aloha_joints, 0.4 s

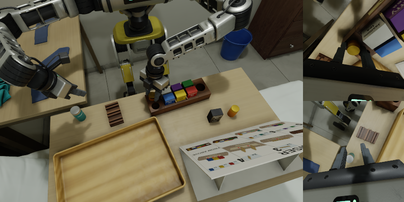R joints 102 62 -94 91 -59 101 -98, 405 -284 978, -29 32 -91, 75 67 0, 37. L joints 96 16 -106 102 -93 66 34, 403 -20 843, 10 -14 -98, 81 59 0, 39. Torso joints 346. Base. Camera 805 -78 1471, -51 7 -86, 21 98 -5
[1.670, 0.275, -1.850, 1.788, -1.630, 1.159, 0.586, 0.35, 1.777, 1.074, -1.635, 1.589, -1.033, 1.768, -1.712, 0.34, 0.346, 0.000, 0.000, 0.000]

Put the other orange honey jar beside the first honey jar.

[1.704, 0.289, -1.819, 1.800, -1.591, 1.192, 0.583, 0.35, 1.777, 1.074, -1.634, 1.590, -1.033, 1.768, -1.711, 0.34, 0.346, 0.000, 0.000, 0.000]
